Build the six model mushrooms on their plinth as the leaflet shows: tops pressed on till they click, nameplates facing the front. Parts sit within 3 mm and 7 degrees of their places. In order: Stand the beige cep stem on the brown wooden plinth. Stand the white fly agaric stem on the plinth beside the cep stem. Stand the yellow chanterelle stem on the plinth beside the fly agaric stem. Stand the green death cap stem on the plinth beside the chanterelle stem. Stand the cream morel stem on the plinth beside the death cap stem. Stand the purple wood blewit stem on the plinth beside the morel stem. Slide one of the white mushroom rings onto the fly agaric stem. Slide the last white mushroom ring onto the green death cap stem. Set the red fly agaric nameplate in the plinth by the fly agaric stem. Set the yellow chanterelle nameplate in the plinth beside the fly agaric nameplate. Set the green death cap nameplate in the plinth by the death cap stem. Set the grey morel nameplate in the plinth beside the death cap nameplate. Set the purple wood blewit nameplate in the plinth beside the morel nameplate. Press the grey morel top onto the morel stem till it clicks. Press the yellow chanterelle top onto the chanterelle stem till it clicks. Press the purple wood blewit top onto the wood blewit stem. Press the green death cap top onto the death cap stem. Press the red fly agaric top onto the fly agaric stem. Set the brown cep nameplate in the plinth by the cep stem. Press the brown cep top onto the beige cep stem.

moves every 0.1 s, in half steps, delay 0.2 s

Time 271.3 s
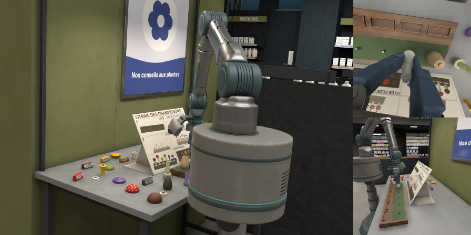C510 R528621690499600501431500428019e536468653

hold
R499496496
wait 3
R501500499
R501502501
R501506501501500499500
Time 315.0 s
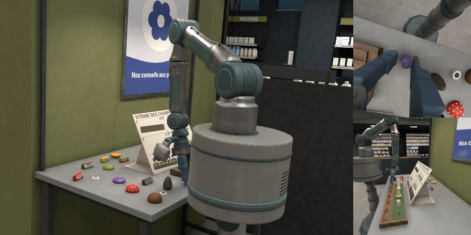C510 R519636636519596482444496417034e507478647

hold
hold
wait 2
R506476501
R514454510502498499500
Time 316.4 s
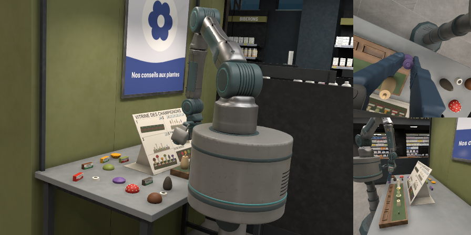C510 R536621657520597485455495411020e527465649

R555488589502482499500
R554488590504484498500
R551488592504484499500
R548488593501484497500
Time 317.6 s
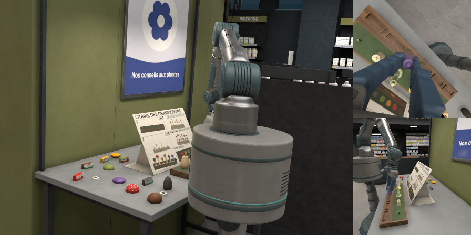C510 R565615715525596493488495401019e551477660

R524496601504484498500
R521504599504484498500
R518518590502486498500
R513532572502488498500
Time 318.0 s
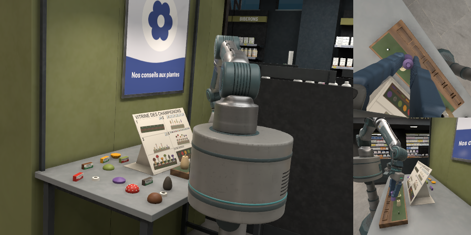C510 R572614739527596496501495400019e554490665

R508540544
R503536520504496498500
R500520504
hold
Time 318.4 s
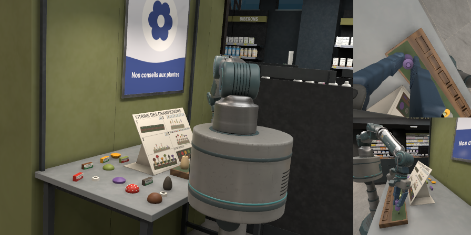C510 R574621753528596498508495400019e555512669

hold
hold
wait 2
R500496494
hold
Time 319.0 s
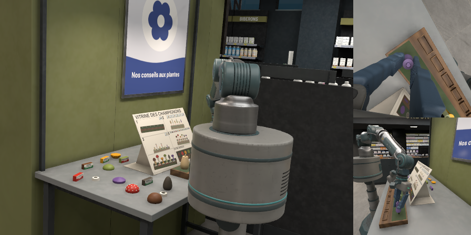C510 R574623753528596499509496400019e555516669

hold
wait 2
R502500496500500502500
R502504496
R502506496
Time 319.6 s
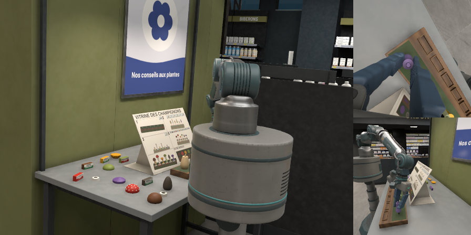C510 R574623753528596499509496400019e555515669

R500506496
R500508496
R500508496
R500510494
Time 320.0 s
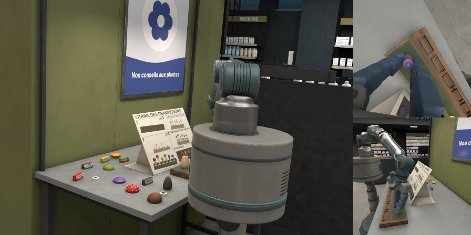C510 R574624753527596498509496400019e556517669

R502508494
R502508494
R502508494
R500506494
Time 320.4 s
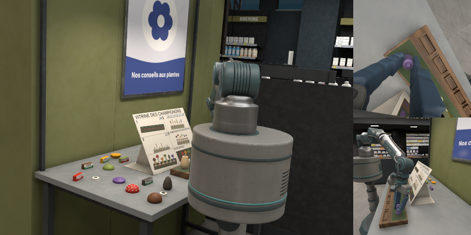C510 R574627753527596499509496400019e556520669

R500502494
hold
hold
R500496496500500500500
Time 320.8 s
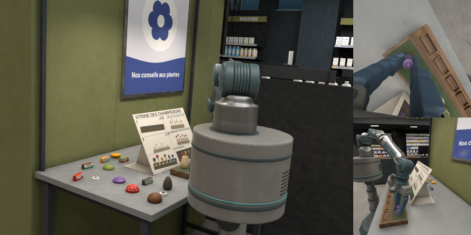C510 R574628753527596499509497400019e556521669

hold
hold
hold
R500496496500500500512
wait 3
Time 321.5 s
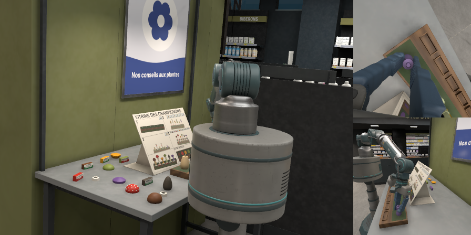C510 R574628753527596499509496400019e556521669

hold
hold
R501486490500500500508
R499476488
R499468488
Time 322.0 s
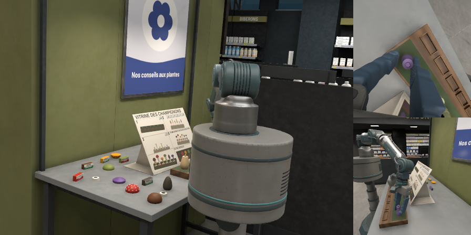C510 R574628753527596499509496400032e555522669

R495464488
R480446472502502502500
R461432453502506504500
R447432434502508504500
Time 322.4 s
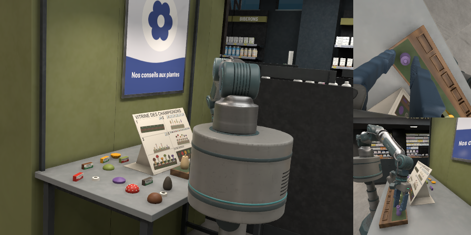C510 R573624752527596499509496400040e555513669

R439446424500510504500
R432462421500510506500
R429472420500512506500
R425480419498512506500
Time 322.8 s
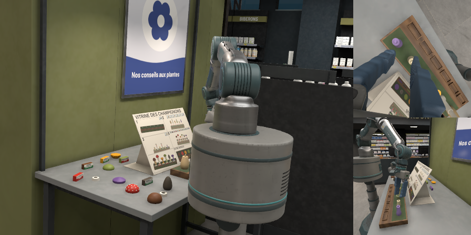C510 R563611740525597499504498400040e550489664

R424484418498512506500
R422490418498512506500
R420492420500512506500
R420492421501510508500
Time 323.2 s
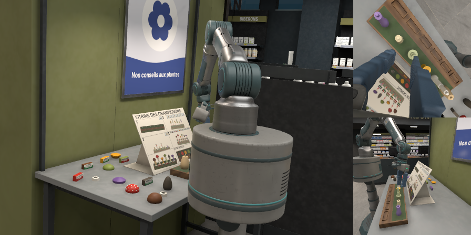C510 R547606724521598498496499400040e542475658

R419490423499510508500
R420490424499512506500
R418492426499512506500
R416492427499512506500
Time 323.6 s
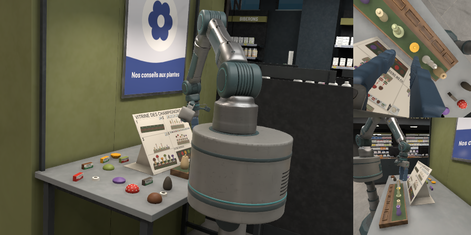C510 R530605708517599497488499401040e534466651

R417492427499512506500
R415492427499512506500
R413492429497510507500
R411490431498510507500
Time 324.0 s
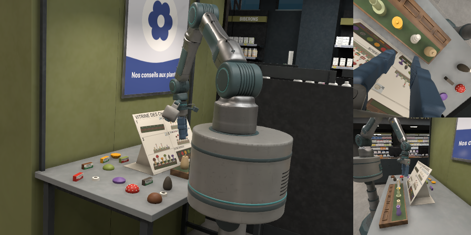C510 R512604693513599496479499402040e524460644

R412492432500512506500
R412492433500512506500
R410492434498512507500
R411492435498512507500
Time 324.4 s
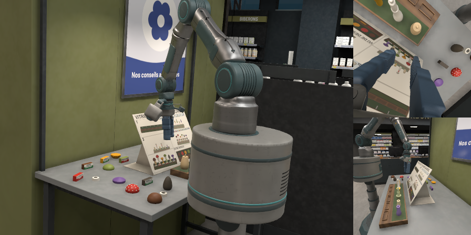C510 R493602678509599495472498404040e514457637

R410492435498510507500
R409490437498510507500
R406490440499512507500
R406492441499512507500
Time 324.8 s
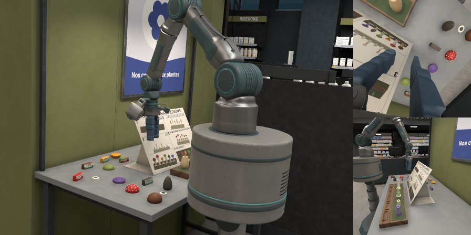C510 R474601665505600494464496407040e504456629

R406494441499510507500
R405496440496510506500
R404502442497512506500
R405512445497512506500
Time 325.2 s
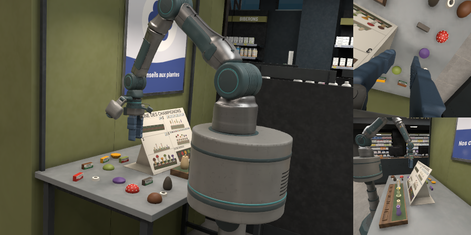C510 R455600652500600493456494410040e495456620

R406524449499510505500
R413540453499508506500
R421556457497508507500
R439576467499508506500
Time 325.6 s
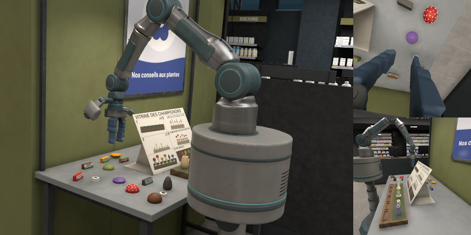C510 R435602641497600492449491414040e485461614

R454590477499506506500
R473594488
R489590496
R500572500
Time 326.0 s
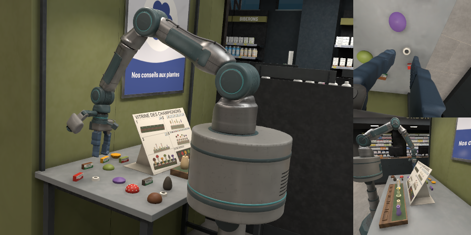C510 R421618633494599491445489417040e474476612

R503550500
R500524500
R502508499
hold
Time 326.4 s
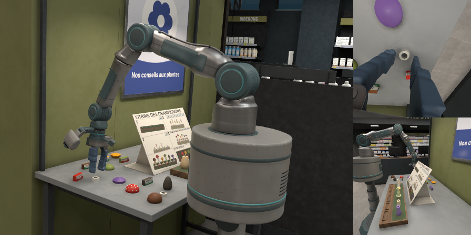C510 R419633633493599491445488417040e469488614

hold
hold
R503498500
R504498502
hold
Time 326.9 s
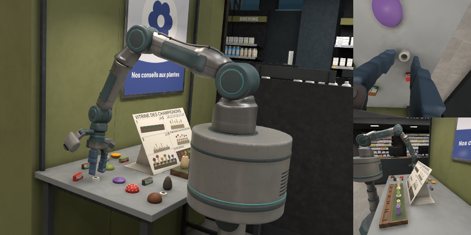C510 R419635633493599491445488417040e469489614

hold
hold
R500516500500502500500
R498532501
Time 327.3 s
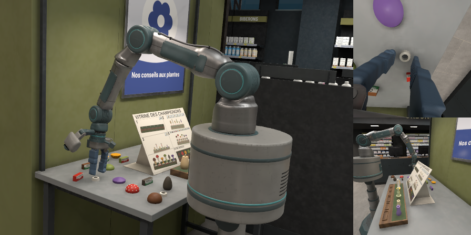C510 R419635633493599491445488417040e469489614

R500536500
R500524500500500500500
R502510499
hold
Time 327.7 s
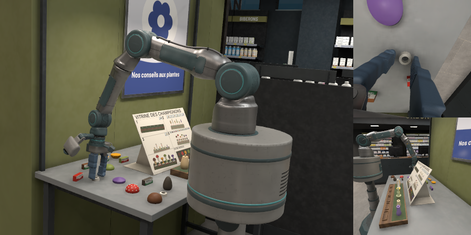C510 R419640633493599491444488418040e468495615

R502500499
hold
R502500499500500500479
hold
hold
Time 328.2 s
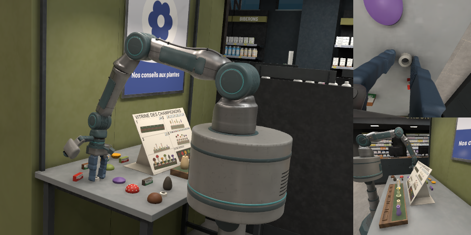C510 R419642633493599491444489418039e468496615

hold
hold
hold
hold
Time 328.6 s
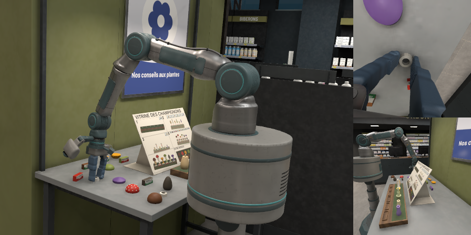C510 R419642633493599491444489418029e468496615

hold
R510474500
R520450502
R543434507
R570434511
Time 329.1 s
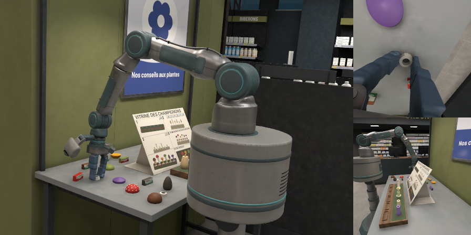C510 R420639634493599491444489418029e468495615

R588442517
R599454521
R603464523499500498500
R602468526
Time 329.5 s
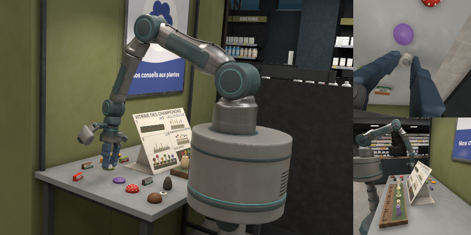C510 R432628636492599491444488418029e476479617

R602472532
R601472534
R603472536
R600472538
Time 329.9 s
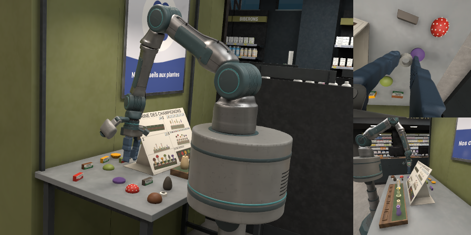C510 R456620643492599491444488418029e487469624

R598474542
R597474545
R596474549
R594472550
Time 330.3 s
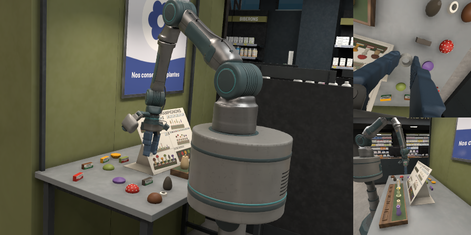C510 R477615652492599490444488418029e501461632

R591472553
R591472556
R589474560
R587474561
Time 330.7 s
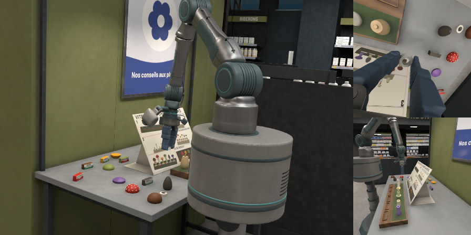C510 R497609664492599490444488418029e516457638

R585474565
R581476566
R575486565
R566500560502498499500
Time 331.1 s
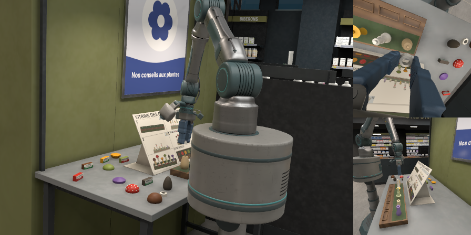C510 R513605675493599490444488418029e531454642

R544516542
R525526521
R508520507
R502506499
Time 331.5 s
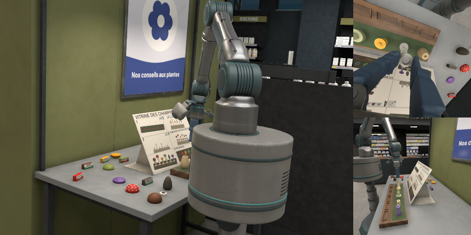C510 R527606688493599490445488417029e540458647

hold
hold
hold
hold
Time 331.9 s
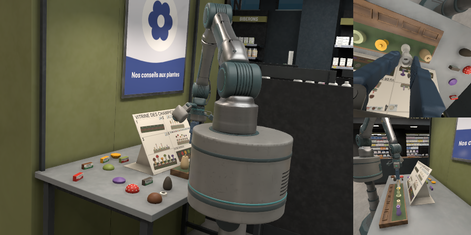C510 R527608689493599491445489417029e540460648

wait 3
R499500496
R501504494500502500500
R501506494
R500508497
R500510497
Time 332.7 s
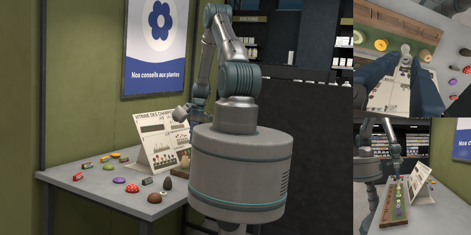C510 R527608688493599491444488418029e540460649

R500510497
R502508496
R502508496
R500508497
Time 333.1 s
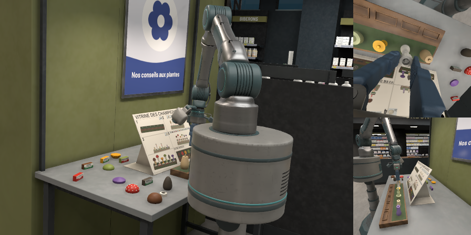C510 R527611688493599491444488418029e540462650

R500508497
R500508497
R500510497
R500510497
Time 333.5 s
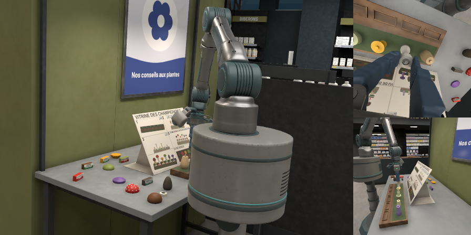C510 R527613688493599491444488418029e539464651

R500508497
R502508499
R500508497
R500508497
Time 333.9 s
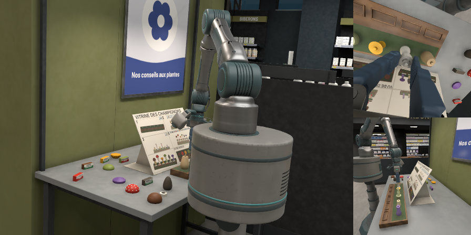C510 R527616688493599491444488418029e539466652

R500508497
R502508496
R502502496
R500498497
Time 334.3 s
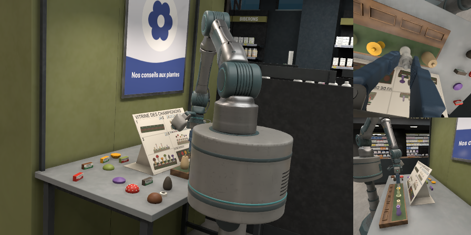C510 R527618688493599491444488418029e539467653

hold
hold
hold
R502496496500500500510
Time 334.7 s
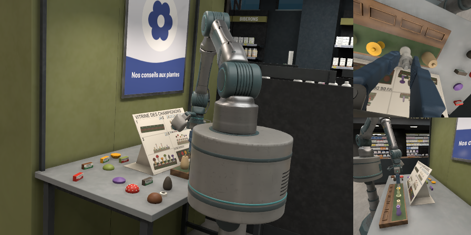C510 R527618688493599491444488418029e539468653

R502496496500500500509
hold
hold
hold
hold
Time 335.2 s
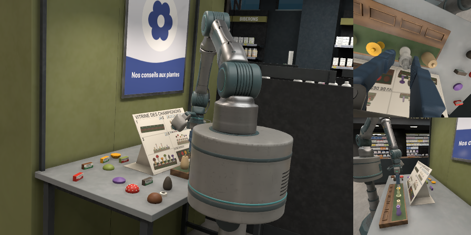C510 R527618688493599491444488418039e539467653

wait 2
R500472497
R499444496
R499418496
R501402494
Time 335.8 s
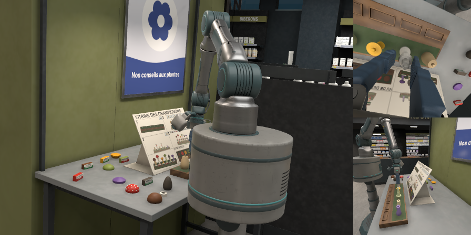C510 R527618688493599490444488418038e539466652

R500392497
R502390496
R502390496
R500390497
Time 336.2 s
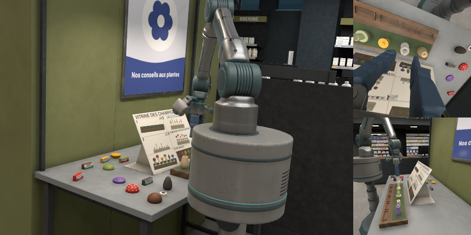C510 R527597688493599491444489418038e541452642

R500396497
R502406499
R502426499
R500448497
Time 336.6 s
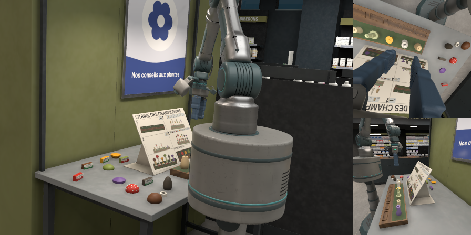C510 R527574688493599491444489418038e543440629

R500472497
hold
hold
hold
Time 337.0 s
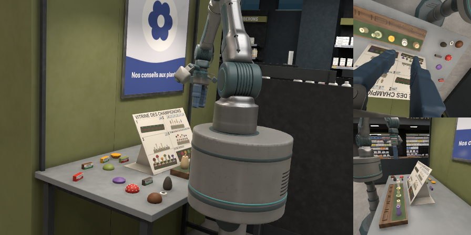C510 R527563688493599491444489418038e544435623

B500499500
B499492500
B498480500
B496466500
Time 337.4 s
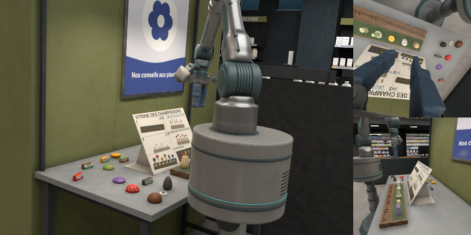C510 R527563688493599491444488418038e544435623

B494455500
B493447499
B493443499
B494443500
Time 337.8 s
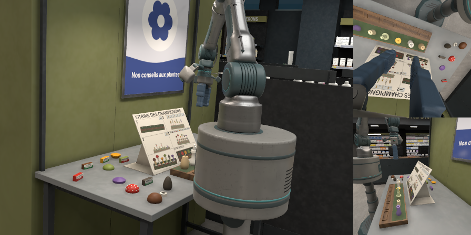C510 R534563698494599491444489418038e552435634

B494447500
B495456500
B496468500
B498482500
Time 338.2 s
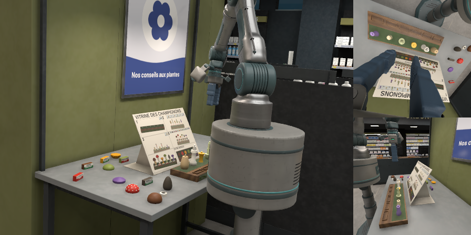C510 R548563719493599490444488418038e565435654

hold
hold
hold
hold
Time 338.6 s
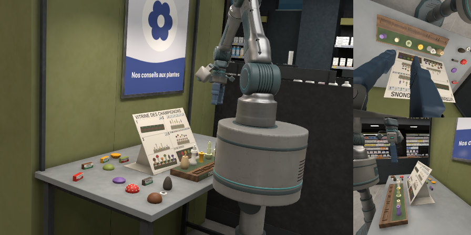C510 R553563726493599490444488418038e570435660

hold
hold
hold
hold
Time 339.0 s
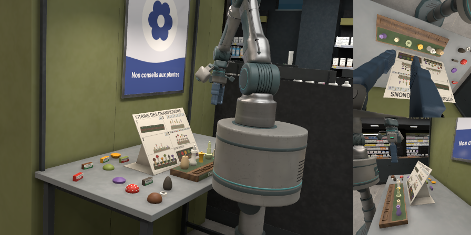C510 R553563726493599491444488418038e570435661

R500500497
R502510499e499514506
R503522498e500528503
R502534496e500540503
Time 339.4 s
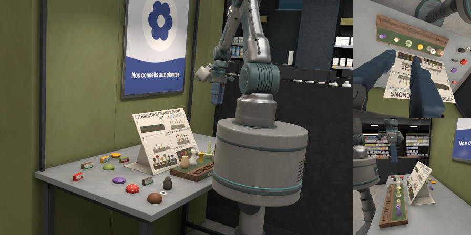C510 R553563726493599491444488418038e570435661

R502544496e499546506
R500550497e497548510
R500546497e498546507
R500540497e500544503
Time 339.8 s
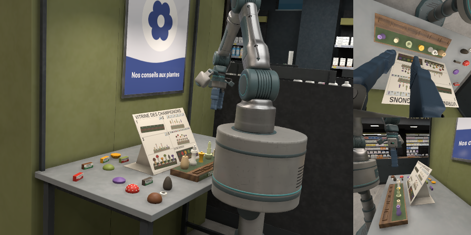C510 R553570726493599491444488418038e570442662

R501538494e498544501
R502538496e500544503
R500536497e500542503
R500536497e500542503
